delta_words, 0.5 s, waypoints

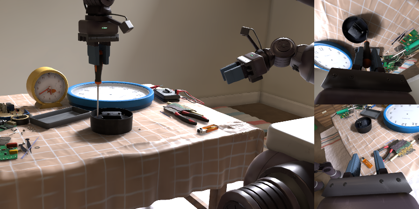R 217 196 1063, -90 42 -6, -7 0 100, 36. L -151 153 979, 0 100 0, -75 0 -66, 19. Camera 812, 1 27 96, 100 -4 0

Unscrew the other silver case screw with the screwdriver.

R down 1 near 1 tipaway 0 L left 4 near 2 cw 62 close 19
